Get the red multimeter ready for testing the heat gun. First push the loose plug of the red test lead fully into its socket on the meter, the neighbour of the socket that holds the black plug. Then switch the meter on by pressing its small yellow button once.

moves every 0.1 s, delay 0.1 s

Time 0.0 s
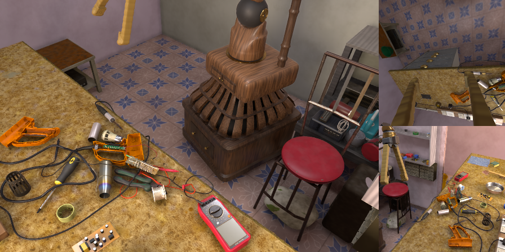C543 R429616493455589500562532428140

hold
R503501496499502500500
R506502490497505500500
R510503482493510501500
R515505475489517501493
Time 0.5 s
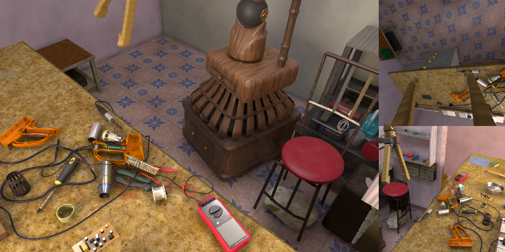C543 R431617490454589500558530424140

R519506469485522501500
R520507465483525501500
R521508463482526501488
R522508463481526500500
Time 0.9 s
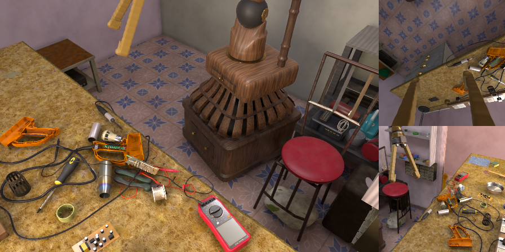C543 R439620476452587496528512405132

R522508463480526499480
R522507463480527499500
R522507462480527499482
R522508462480526499500
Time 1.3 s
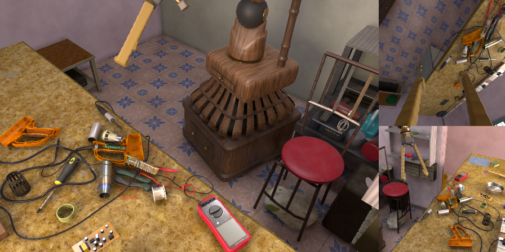C543 R448623460449586492488484402107

R522508463480525498481
R522508464479525497500
R522508463479526497481
R522508463479526497500
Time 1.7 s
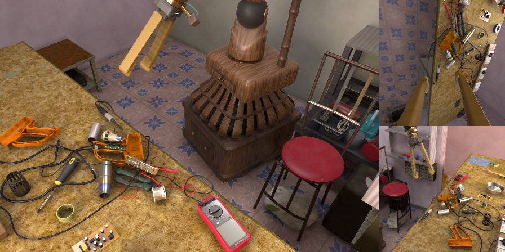C543 R458627444447584487452458423084

R522507463479525497481
R522507463479524496500
R522507463478525496482
R522508462478525495500
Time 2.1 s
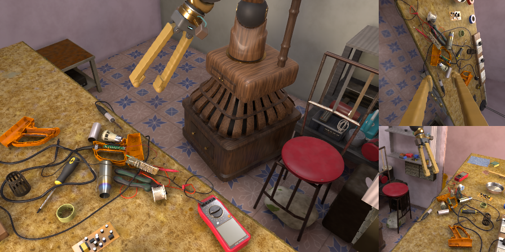C543 R468630428445581483428443462060

R522508461478525495480
R523508461477525495500
R524509461476525494481
R523508461476525494500
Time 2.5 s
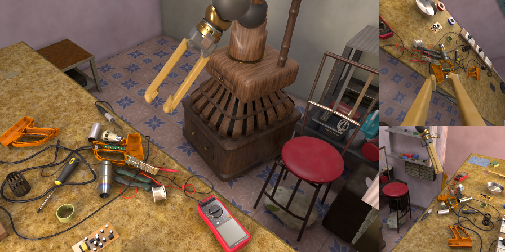C543 R478633411442579478418443511035

R522508461477525494490
R523509461476524493500
R522510462476524492500
R519514462476524492500
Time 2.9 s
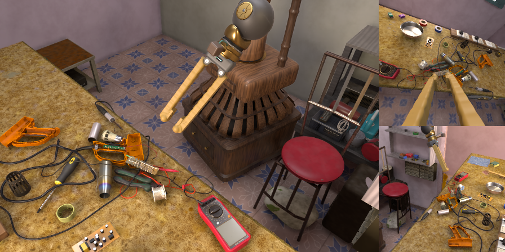C543 R488637394441576474427463557022

R516519463476523492500
R511526467477522493500
R507530472477521493500
R501533479480517493500
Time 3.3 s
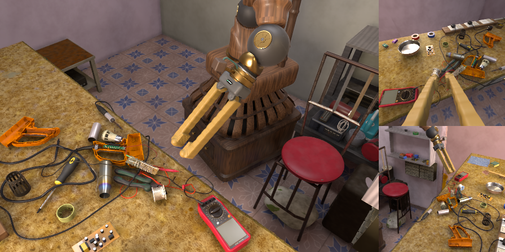C543 R494647379439573470451495587022

R496533486485513494500
R495527491491508496500
R496519494495504498500
R498510497
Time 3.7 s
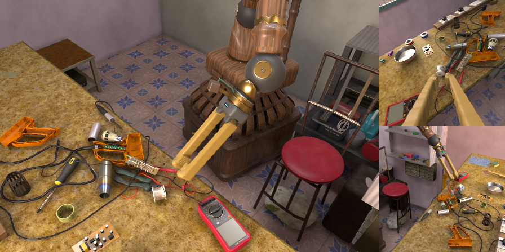C543 R493660373438572467467515593022

hold
hold
hold
hold
R500506499
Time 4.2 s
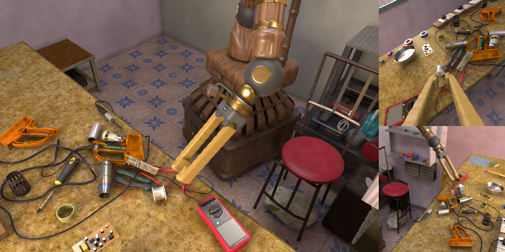C543 R493661373439571466467516593022

R501514498499499500500
R501519497499499499500
R501519496
R499516496
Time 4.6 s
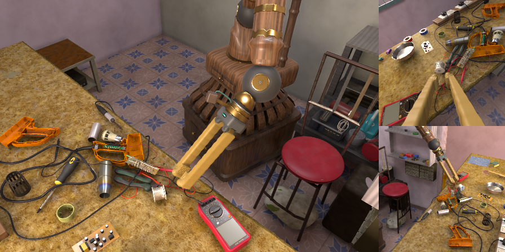C543 R493668371440572465467517593022

R499511497
R499506499
hold
hold
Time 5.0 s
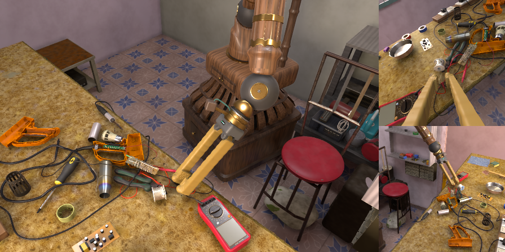C543 R493672370440572465467517593022

R500499500500500500478
hold
hold
hold
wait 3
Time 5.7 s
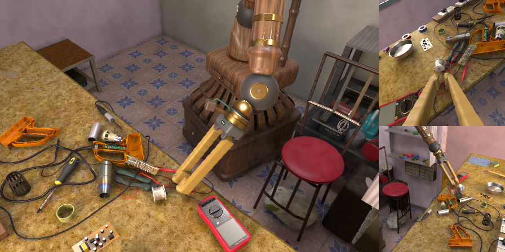C543 R493672370440572465467517593012

hold
hold
hold
hold
